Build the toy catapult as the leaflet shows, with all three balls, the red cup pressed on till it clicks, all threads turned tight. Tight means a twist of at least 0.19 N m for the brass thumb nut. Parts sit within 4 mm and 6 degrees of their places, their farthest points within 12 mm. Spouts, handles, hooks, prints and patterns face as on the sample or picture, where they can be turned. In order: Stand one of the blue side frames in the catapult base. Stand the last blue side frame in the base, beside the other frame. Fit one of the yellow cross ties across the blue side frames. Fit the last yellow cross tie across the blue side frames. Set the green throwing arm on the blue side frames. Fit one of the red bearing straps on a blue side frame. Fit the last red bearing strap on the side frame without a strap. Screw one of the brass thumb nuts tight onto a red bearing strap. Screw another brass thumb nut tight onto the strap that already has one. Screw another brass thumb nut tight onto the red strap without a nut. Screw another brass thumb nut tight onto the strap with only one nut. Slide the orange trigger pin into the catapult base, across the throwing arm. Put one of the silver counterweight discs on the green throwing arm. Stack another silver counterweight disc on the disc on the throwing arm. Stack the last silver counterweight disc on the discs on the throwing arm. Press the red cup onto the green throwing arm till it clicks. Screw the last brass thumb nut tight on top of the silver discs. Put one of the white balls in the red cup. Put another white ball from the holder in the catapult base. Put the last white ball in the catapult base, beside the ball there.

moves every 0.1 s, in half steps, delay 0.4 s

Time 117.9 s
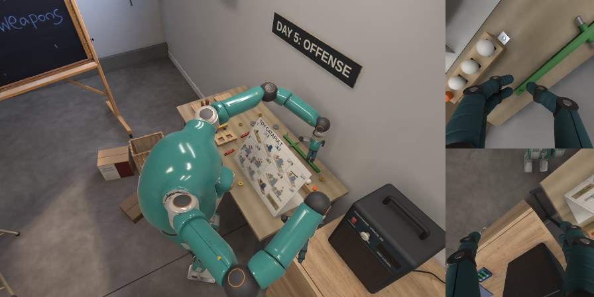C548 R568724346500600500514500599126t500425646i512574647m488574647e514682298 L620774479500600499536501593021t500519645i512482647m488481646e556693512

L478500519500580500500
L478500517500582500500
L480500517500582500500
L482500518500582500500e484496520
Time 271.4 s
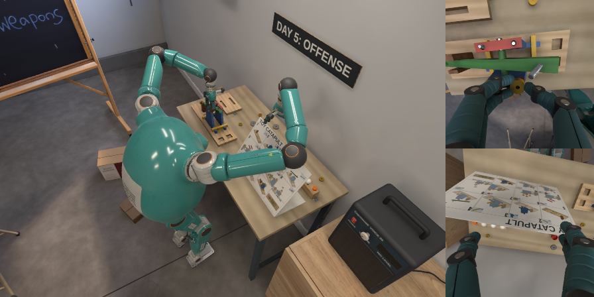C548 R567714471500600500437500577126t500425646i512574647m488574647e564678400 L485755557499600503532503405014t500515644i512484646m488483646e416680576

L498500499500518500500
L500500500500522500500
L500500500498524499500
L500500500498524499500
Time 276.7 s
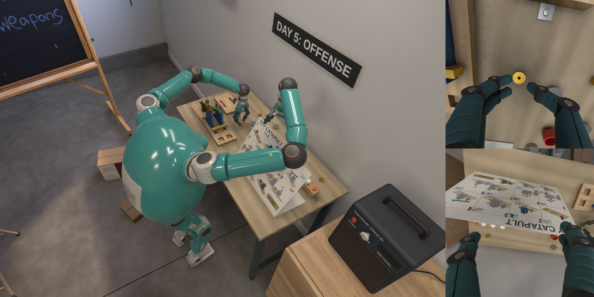C548 R567714471500600500437500577126t500425646i512574647m488574647e564678400 L532787567500600500583500555023t500520645i512480646m488480647e463700562

L500524503
L499520502
L500512500
L500504500
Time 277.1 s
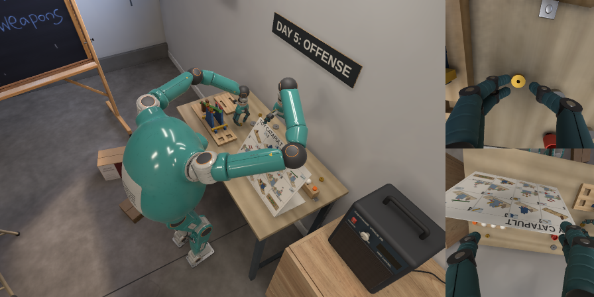C548 R567714471500600500437500577126t500425646i512574647m488574647e564678400 L532791568500600500583500555030t500524645i512477646m488477647e464703561

hold
hold
Lt500496500i500505500m500505500
hold
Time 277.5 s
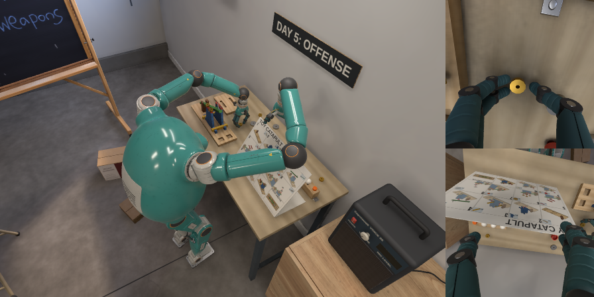C548 R567714471500600500437500577126t500425646i512574647m488574647e564678400 L532795568500600500583500555031t500524645i512477646m488476647e464705561

Lm500505500
Lt500496500i500505500m500505500
Li500505500m500505500
Lt500496500i500505500m500505500
Lt500501500i500500499m500502500
Lt500497499i500503499m500502499
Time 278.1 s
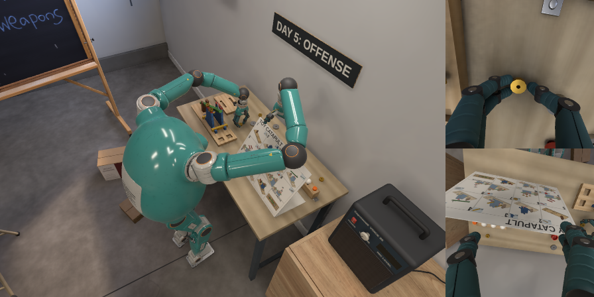C548 R567714471500600500437500577126t500425646i512574647m488574647e564678400 L532795568500600500583500555023t500521645i512481647m488481647e464705561

Lt500492497i500506498m500505498
Lt500489496i500508497m500508497
hold
Li500508497
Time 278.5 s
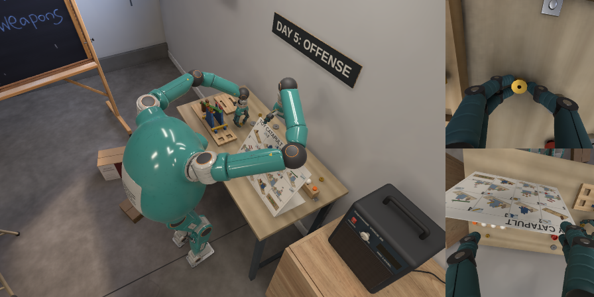C548 R567714471500600500437500577126t500425646i512574647m488574647e564678400 L532794568500600500583500555019t500520645i512483647m488484647e464705561

hold
hold
L500484500
L497466500500496500500
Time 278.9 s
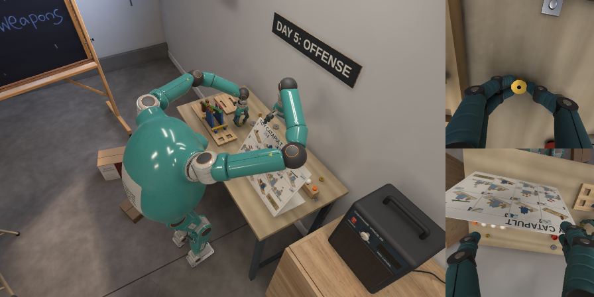C548 R567714471500600500437500577126t500425646i512574647m488574647e564678400 L532795568500600500583500555017t500518645i512484646m488484646e464705561

L489440504500482500500
L476424506500464500500
L464420509500444500500
L454424511500430500500
L448424511499422502500
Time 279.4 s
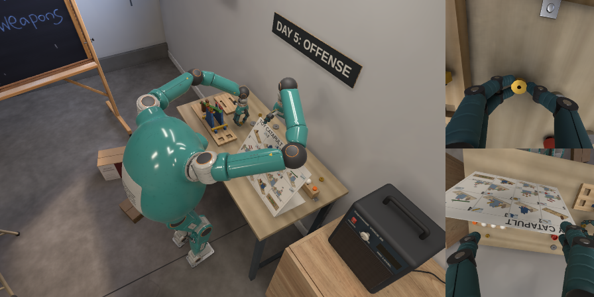C548 R567714471500600500437500577126t500425646i512574647m488574647e564678400 L532791568500600500583500556017t500518645i512484646m488484646e464703562

L450424510499420502500e448432511
L450426510500422503500
L451424511500422503500
L450422512500420500500
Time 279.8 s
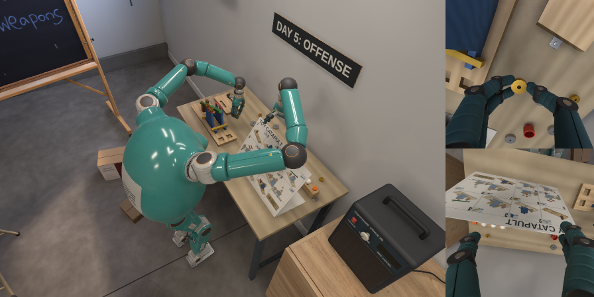C548 R567714471500600500437500577126t500425646i512574647m488574647e564678400 L524775570500600500555499583017t500518645i512484646m488484646e455690566

L448428511499420502500
L444436513500420503500
L441452513500424503500
L440484512499432502500e446478501
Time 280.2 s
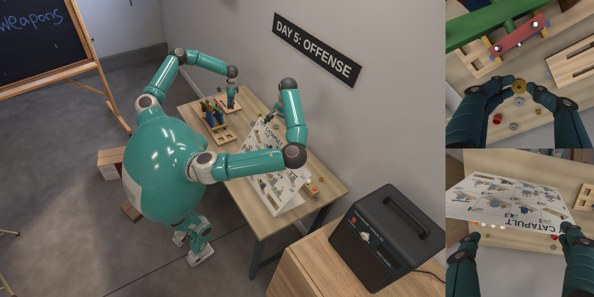C548 R567714471500600500437500577126t500425646i512574647m488574647e564679400 L513758572500600500499500600017t500518645i512484646m488484646e443676568

L443514512500444500500e453486502
L465530507502468501500e476500503
L487532502
L500520500499498502500
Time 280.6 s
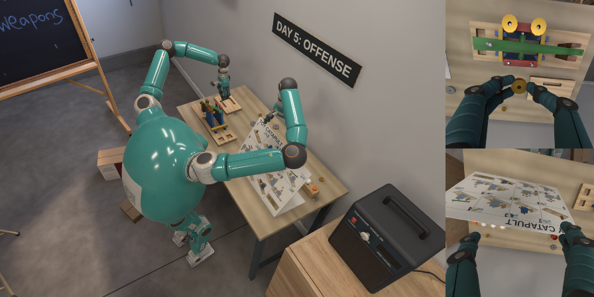C548 R567714471500600500437500577126t500425646i512574647m488574647e564679400 L501744575500600500444500583017t500518645i512484646m488484646e429667568

hold
hold
hold
L503500500
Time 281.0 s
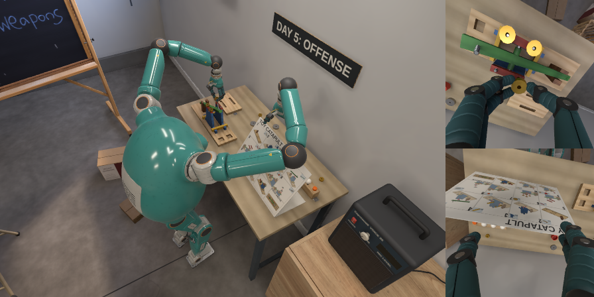C548 R567714471500600500437500577126t500425646i512574647m488574647e564678400 L493749576500600500424500565017t500518645i512484646m488484646e423666569

L507502501498502499500
hold
L500504500
L500508500
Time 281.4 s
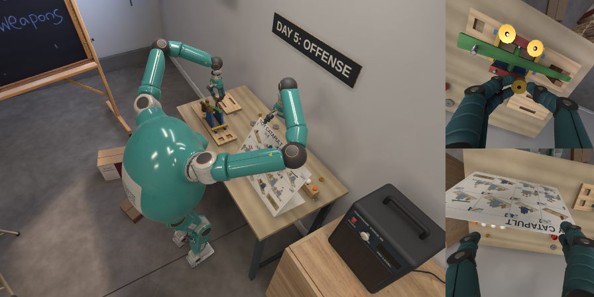C548 R567714471500600500437500577126t500425646i512574647m488574647e564678400 L493750576499600499424500565017t500518645i512484646m488484646e424666569

L500514500
L500516500
L498516499500508500500
L500508500500548500500
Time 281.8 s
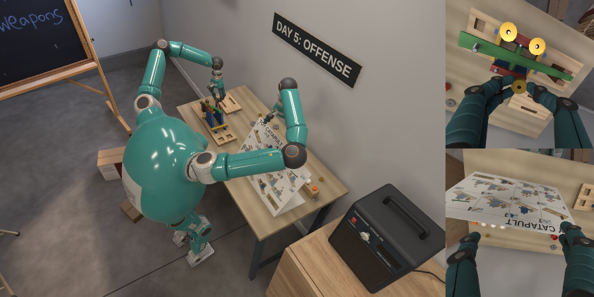C548 R567714471500600500437500577126t500425646i512574647m488574647e564678400 L494751576500600499424501565017t500518645i512484646m488484646e424667569

L500502500498594499500
L500502500498614499500
L500502500498618499500e498512506
L500500500498618499500
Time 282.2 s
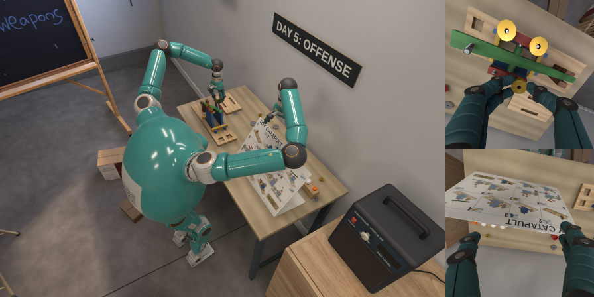C548 R567714471500600500437500577126t500425646i512574647m488574647e564678400 L494754576500600499426501567017t500518645i512484646m488484646e425668570

L499500502498620499500
L499502502498620499500
L500502500498620499500e500514506
L499500502498620499500
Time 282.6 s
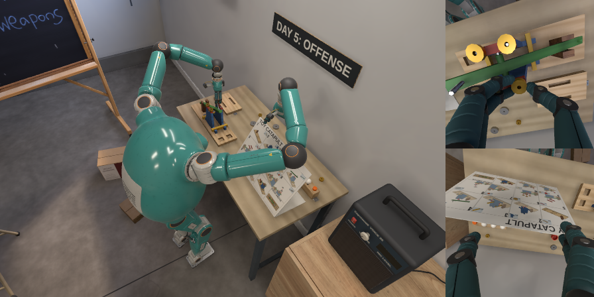C548 R567714471500600500437500577126t500425646i512574647m488574647e564678400 L494754576499600499493501600017t500518645i512484646m488485646e424672572

L499500502497618497500
L499502502497618497500e497508503
L500502500498618499500
L500500500498620499500
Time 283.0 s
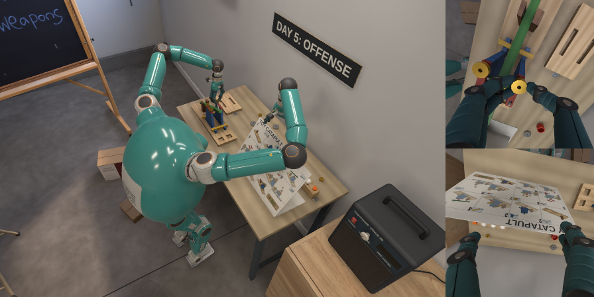C548 R567714471500600500437500577126t500425646i512574647m488574647e564679400 L494754576498600499574502567017t500518645i512484646m488485646e423675573

L500502500498620499500
L499500502498618499500i500507498e495508503
L500502500497620497500
L500502500497620497500
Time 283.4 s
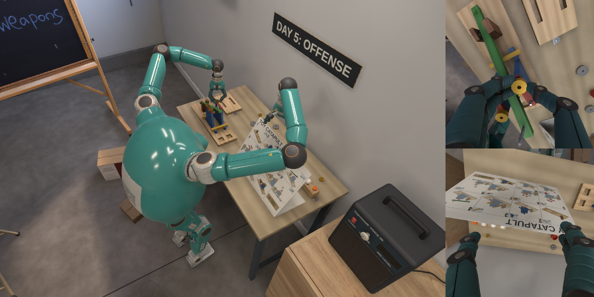C548 R567714471500600500437500577126t500425646i512574647m488574647e564678400 L494754576498600499599502486017t500518645i512484646m488485646e423677574

L498502499497620497500e495506503
L497500500498620499500
L500500500498618499500
L500500500497618497500
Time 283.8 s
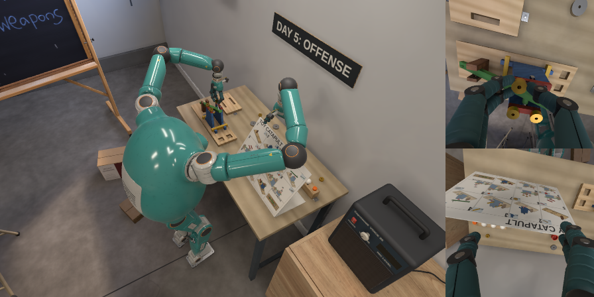C548 R567714471500600500437500577126t500425646i512574647m488574647e564678400 L494754576498600500551501414017t500518645i512484646m488485646e422680575

L500500500497620497500e496506502
L498502499498620499500
L498500499498610499500
L500500500498568499500
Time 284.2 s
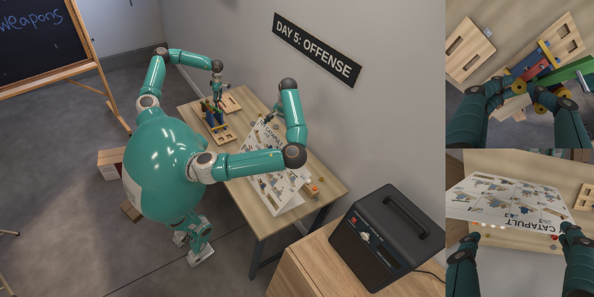C548 R567714471500600500437500577126t500425646i512574647m488574647e564679400 L493754576499600500466500406017t500518645i512484646m488485646e421682576

L500500500498526499500
hold
hold
L500502500500496500500t500492497i500505498m500505498
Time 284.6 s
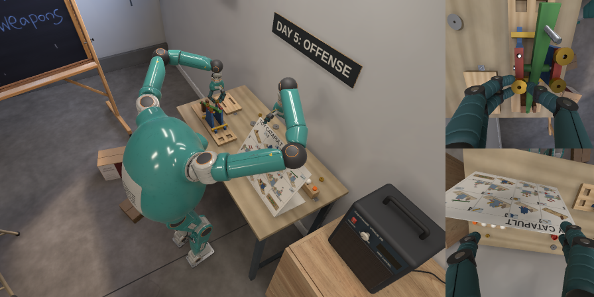C548 R567714471500600500437500577126t500425646i512574647m488574647e564679400 L493754576499600500406499465017t500518645i512484646m488485646e420684576

L500500500502484501500t500497499i500502499m500502499
L498498499503446500500t500501500i500499500m500499500e497490497
L497498497503406497500t500502500i500498500m500498500
L500496497504386498500t500502500i500498500m500498500
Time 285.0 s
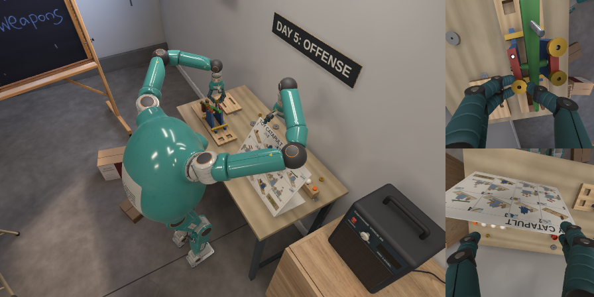C548 R567714471500600500437500577126t500425646i512574647m488574647e564679400 L493754576500600499403500476017t500518645i512484646m488485646e420684577

L501498498502382501500i500498500e507486495
L501500498502384501500t500501500
L503500500502384501500t500499500
L503502500503384503500t500499500
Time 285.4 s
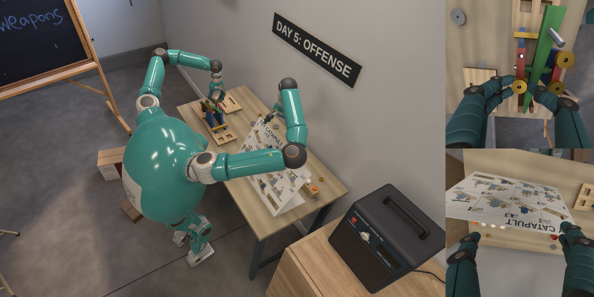C548 R567714471500600500437500577126t500425646i512574647m488574647e564678400 L493754576501600501419501442020t500520645i512483646m488483646e419683576

L503500500503382503500e512488495
L503500500502380501500
L503500503502382501500i500499500m500498500
L503500503502384501500t500501500e511492496
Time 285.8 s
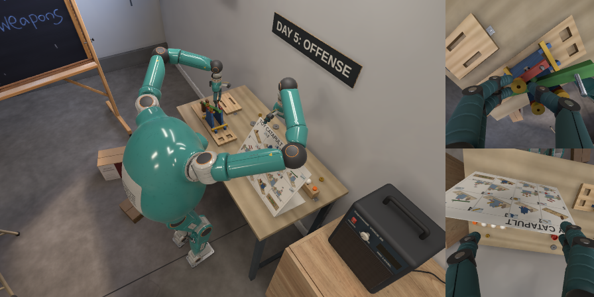C548 R567714471500600500437500577126t500425646i512574647m488574647e564678400 L493754575499600502493502400023t500521645i512481646m488481646e421681576

L502500501502382501500i500499500
L500500503502384501500i500499500
L499498504503384503500e505486494
L500500503503382503500
